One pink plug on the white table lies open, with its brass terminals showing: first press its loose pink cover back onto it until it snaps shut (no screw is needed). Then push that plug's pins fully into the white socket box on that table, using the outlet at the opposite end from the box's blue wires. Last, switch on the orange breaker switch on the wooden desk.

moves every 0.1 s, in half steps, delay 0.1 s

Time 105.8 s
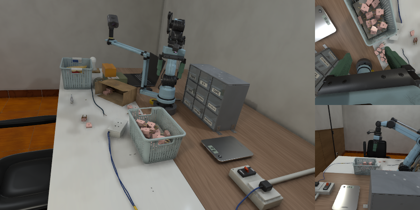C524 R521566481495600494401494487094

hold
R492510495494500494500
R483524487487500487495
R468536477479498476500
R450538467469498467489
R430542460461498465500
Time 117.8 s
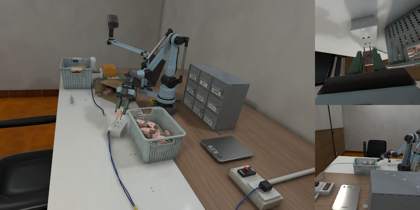C524 R466623480486574434598501480029

hold
hold
R502510508
R504520514
R504526514
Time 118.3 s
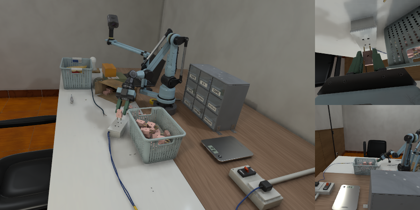C524 R466624481486574434598500480029

R502526511
R500524504
R501518502
R500516500
R500518500
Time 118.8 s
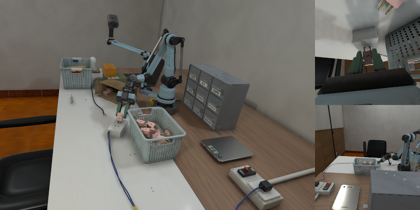C524 R467630483486574434598500480029

R499518498
R500518500
R499520498502500499500
R499518498
hold
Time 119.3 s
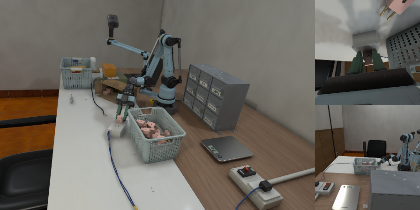C524 R466633483486574434598500480029

hold
R500506500504500500517
R502502499
hold
hold
R499502498
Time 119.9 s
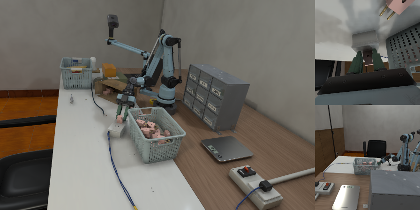C524 R467633483486574434598500480031

hold
hold
hold
hold
R500482507498498501500
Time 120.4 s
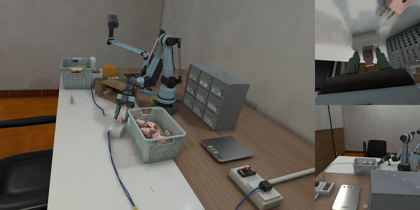C524 R467634482486574435598500480046

R501464513497492502500
R508442518498478504500
R520428518500460507500
R533420513498444513500
R540420504491434517460
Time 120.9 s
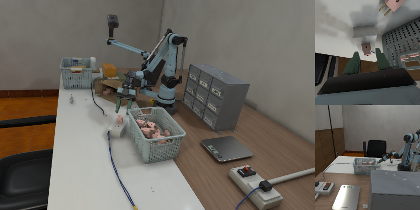C524 R468623486494574432600503495046

R545424494486428520460
R549430485482428525460
R555436472479430527500
R561444462477432528462
R570452445476434530500
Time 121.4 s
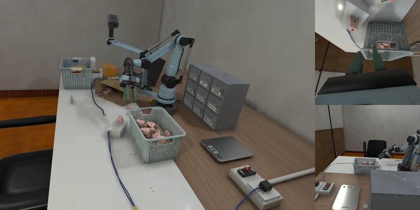C524 R480605484523567430584523549023

R579462433475436533500
R589472422474442534500
R593482417474448531500
R599490416474452531500
R600496418476456530500
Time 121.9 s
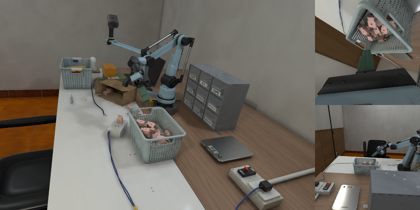C524 R500596467541562434538555575000

R602498421474460531500
R603500423474462531500
R604500425473462532500
R605502426471462533500
R605506426469460537500
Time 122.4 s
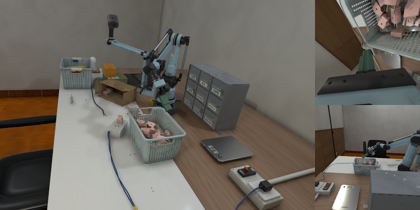C524 R526595447548561437493574567000

R603510427468460540500
R602518426468462544500
R602526426468462549500
R598534426470462552500
R593540426470464555500
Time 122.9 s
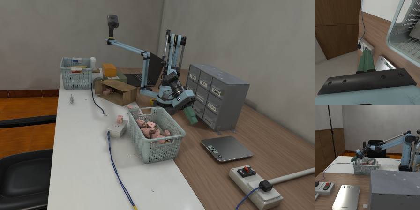C524 R553599429547562437446576535000

R592548427470468555500
R591554430469470558500
R592556432468470561500
R592556436466472560500
R591554446464474556500
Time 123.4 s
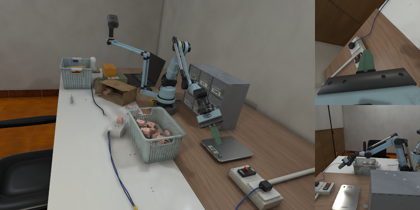C524 R576610411534566433410543497000

R589554454465476551500
R568546469471482538500
R548540479480488526500
R523524491489494513500
hold
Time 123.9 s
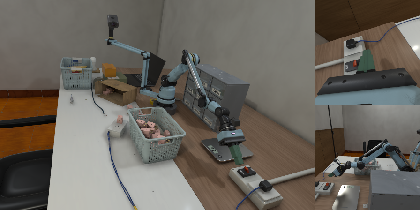C524 R595623401523558422404502473000

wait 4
R499500498
hold
R499500498
hold
hold
R505510501
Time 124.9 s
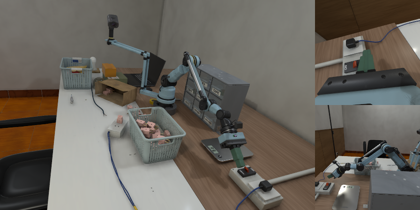C524 R596624401523557421404500472000

R512518505
R518528508
R521530508
R526522508
R524512509
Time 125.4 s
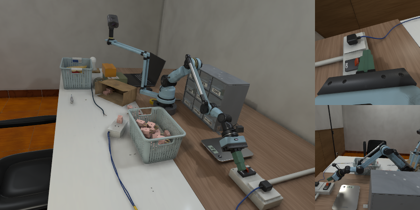C524 R600629402523557421404500472000

R521506508
R518502508
R517500506
R517500506
R521502508502500499500
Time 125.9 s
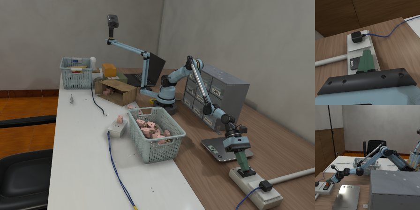C524 R604630403522557421404500473000

R520504507
R511502503
hold
R500500500
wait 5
R501500502
hold
hold
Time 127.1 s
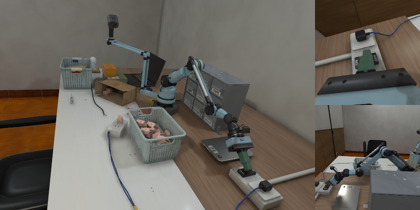C524 R608630405523557421404500473000

R493482500
R486462499500500500540
R477440509500500500540
R478430522500500500540
R478430541500500500540
